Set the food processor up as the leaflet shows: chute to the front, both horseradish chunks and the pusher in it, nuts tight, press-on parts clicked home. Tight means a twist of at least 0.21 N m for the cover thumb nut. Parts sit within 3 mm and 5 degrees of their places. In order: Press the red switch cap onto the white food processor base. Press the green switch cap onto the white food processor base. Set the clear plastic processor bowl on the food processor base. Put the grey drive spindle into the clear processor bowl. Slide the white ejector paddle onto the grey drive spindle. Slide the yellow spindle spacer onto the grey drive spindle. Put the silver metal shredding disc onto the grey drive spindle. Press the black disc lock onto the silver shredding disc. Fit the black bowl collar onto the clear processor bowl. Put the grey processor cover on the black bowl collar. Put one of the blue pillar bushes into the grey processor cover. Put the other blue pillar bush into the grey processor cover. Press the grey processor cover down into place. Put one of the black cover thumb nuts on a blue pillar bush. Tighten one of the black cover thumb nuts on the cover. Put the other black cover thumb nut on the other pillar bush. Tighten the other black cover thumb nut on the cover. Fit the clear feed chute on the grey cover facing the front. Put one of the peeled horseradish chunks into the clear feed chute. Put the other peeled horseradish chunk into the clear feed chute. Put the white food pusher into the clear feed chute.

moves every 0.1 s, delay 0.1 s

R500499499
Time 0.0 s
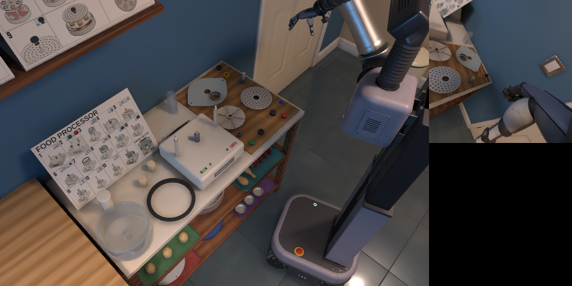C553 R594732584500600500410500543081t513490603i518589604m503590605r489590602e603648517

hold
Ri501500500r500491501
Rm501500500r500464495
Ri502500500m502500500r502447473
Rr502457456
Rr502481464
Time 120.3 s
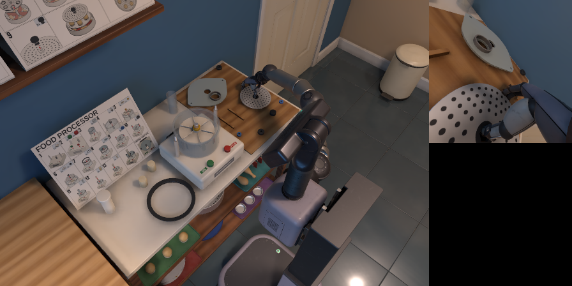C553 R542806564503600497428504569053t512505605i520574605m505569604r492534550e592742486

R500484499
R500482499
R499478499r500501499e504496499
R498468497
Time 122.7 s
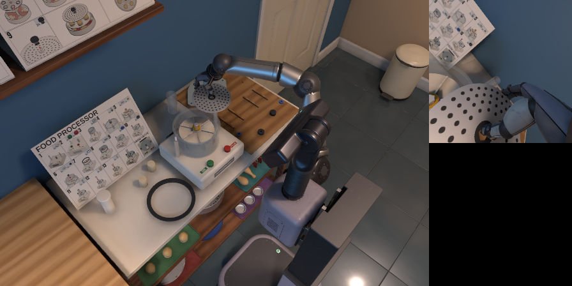C553 R486746498507600493428510569053t513506605i520574605m505568605r492535547e573701465

R459525452499499499500e466497487
R471532465e474502494
R483531479
R492522489499500500500
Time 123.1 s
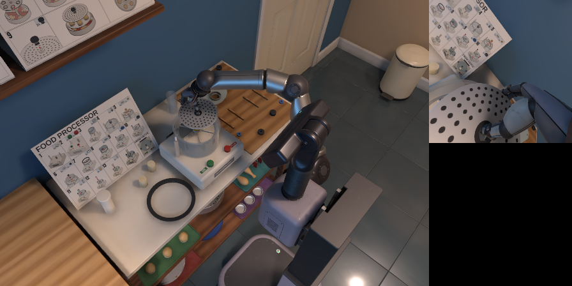C553 R475755486508599492427511568053t513506605i520574605m505568605r492535547e564701462

R497512495
hold
hold
hold
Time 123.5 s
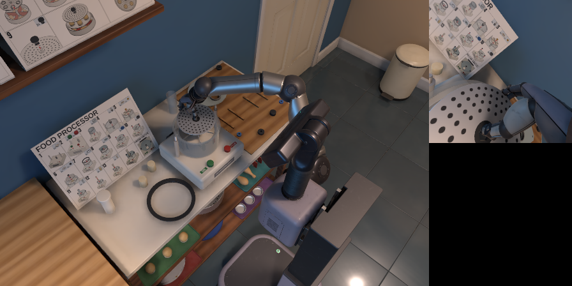C553 R475758485508599492427512568053t513506605i520574605m505568605r492535547e562701462

hold
hold
hold
hold
R501499499
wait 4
R500501498500500502500
R500503497500500503500
R501505497501500505500
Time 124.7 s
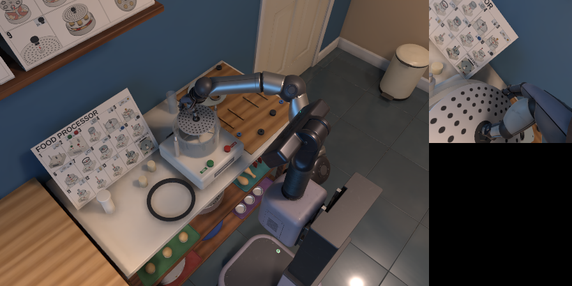C553 R475758484507599492427511568053t513506605i520574605m505568605r492535547e563701462

R501506497501500505500
R501506497
R500506498
R500505499500500501500
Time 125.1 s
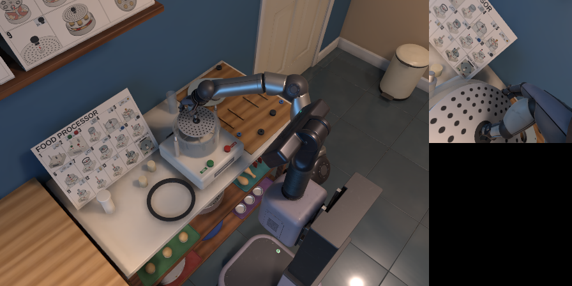C553 R475760484502600492427507568053t513506605i520574605m505568605r492535547e565701462

R500505499
R500504499
R500504499
R500499499
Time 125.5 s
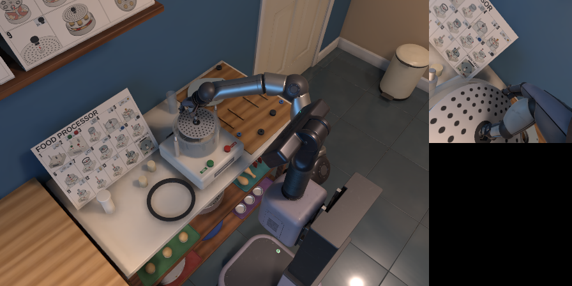C553 R475762484502600492427506568053t513506605i520574605m505568605r492535547e565701462

hold
hold
hold
hold
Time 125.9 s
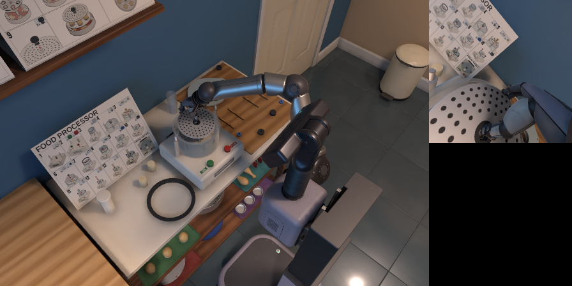C553 R475762484502600492427507568053t513506605i520574605m505568605r492535547e565701462

hold
Rt500512499i499493500m500498499r500501500
R500498499t500503500i500498500m500499500r500501500
Rt500499500i500501500m500501500r500499500
Rt500498500i500502500m500503500r500499500
Rt500497500i500503500m500504500
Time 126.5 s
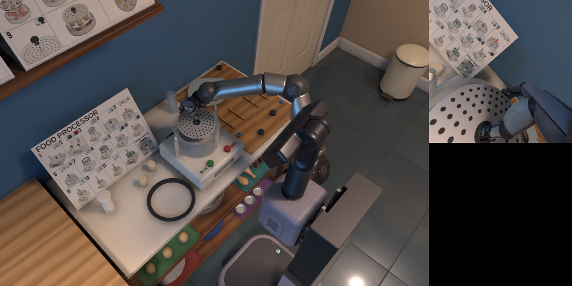C553 R475762484502600492427507568056t512504605i520576605m505569605r492535547e565701462

Rt500496500i500504500m500506500
Rt500494500i500505500m500510500r500499504
R500497499
R500484499500499500500r500499505
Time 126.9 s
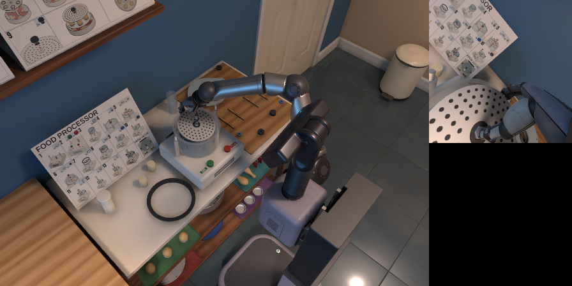C553 R475761484502600492427507568070t512498605i520581605m505579605r492534550e565701462

R503469502501497501500r500500505
R514461513501494501500r500500504
R527462526501491501500
R540477537501488501500e542513522
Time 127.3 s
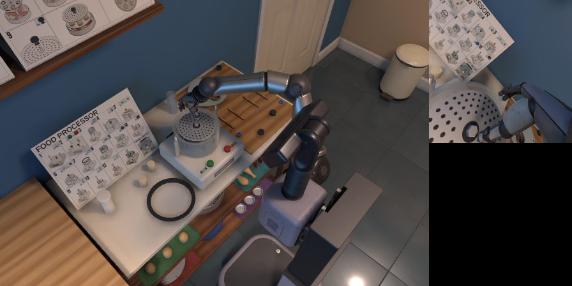C553 R477753486501600493424506565071t512497605i520581605m505581605r492534555e570700463

R549494543501487501500e548520526
R554509544501487501500e552526527
R556518542501487501500e553530524
R557524538501487500500e552534521
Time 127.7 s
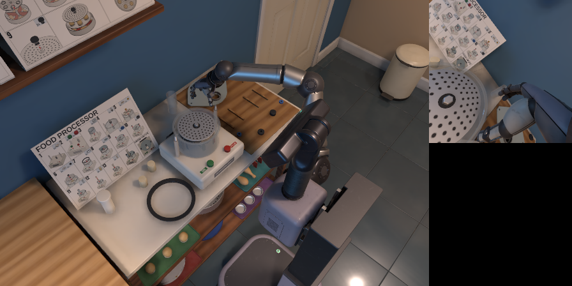C553 R492751500501600494416504554071t512497605i520581605m505581605r492534555e586707472

R558528536502486500500
R559530533502486500500
R559532531501486501500
R560533529501487501500
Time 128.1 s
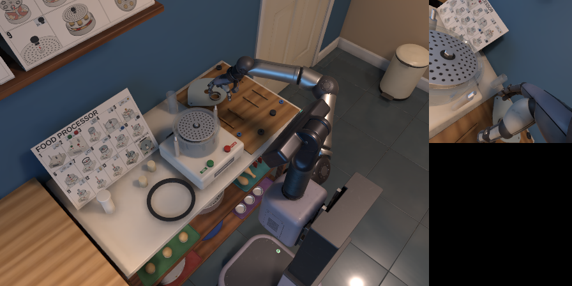C553 R512761513501600496408503539071t512497605i520581605m505581605r492534555e602719477

R560535527501487501500
R560535524502487500500
R561536522502487500500
R561536520501487500500
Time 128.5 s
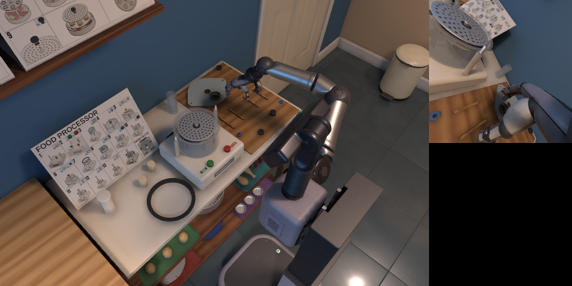C553 R529770521500600497404501528071t512497605i520581605m505581605r492534555e615733477

R561538519501486501500
R561539516501486501500
R561539514501486501500
R560540512501487500500
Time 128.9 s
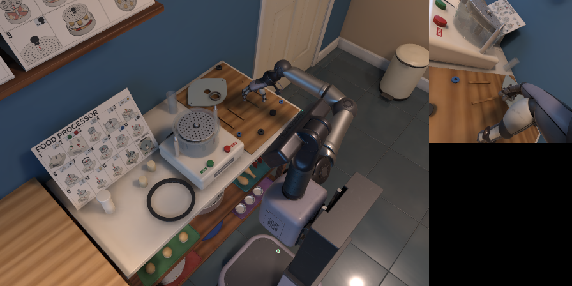C553 R551784529499600499401500511071t512497605i520581605m505581605r492534555e624747475

R556540509501488500500
R545536506501490500500
R532530503501492500500
R519519501
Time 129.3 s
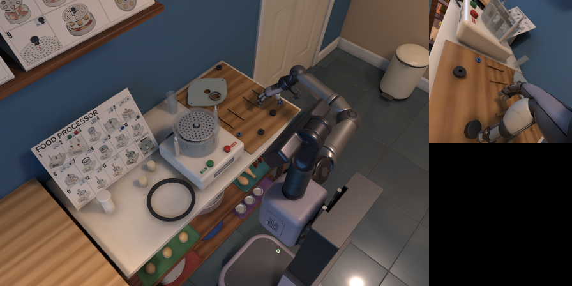C553 R566796532499600499400499500071t512497605i520581605m505581605r492534555e628756471

R509510500
hold
hold
hold
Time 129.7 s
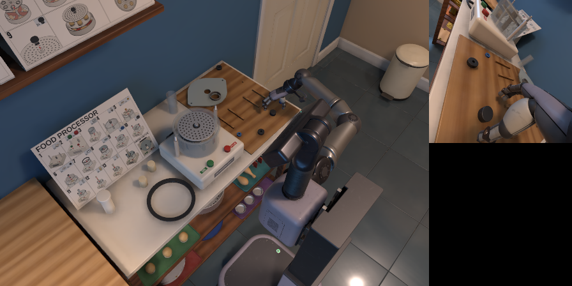C553 R569799532499600500400499497071t512497605i520581605m505581605r492534555e628757471

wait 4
R498499499
hold
R499499499500499500500
hold
hold
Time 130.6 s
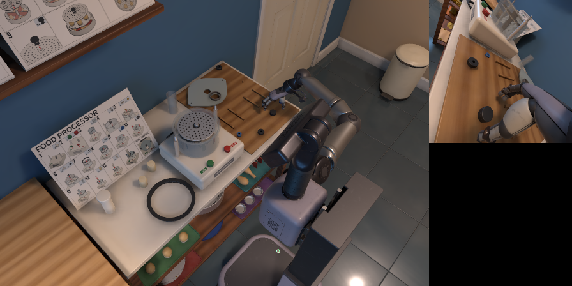C553 R569798532499600500400499497071t512497605i520581605m505581605r492534555e628757471

hold
hold
R499507500t500508500i500490501m500491501
R499514501501500499500t500511500i500487501m500487501
R499519501t500511500i500488500
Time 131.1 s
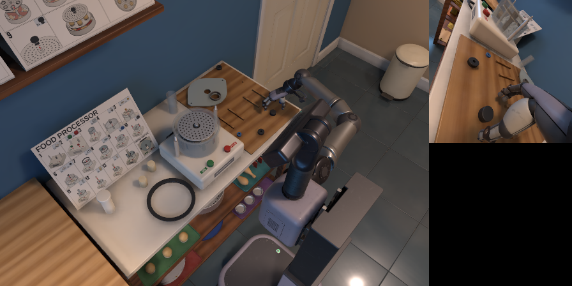C553 R569800532500600500400500497057t512503605i520573606m505574606r492534555e628756471

R499518501t500503500i500498500
R500513500t500503500i500498500
Rt500499500i500499500
Rt500504500i500496499m500497499r500500499
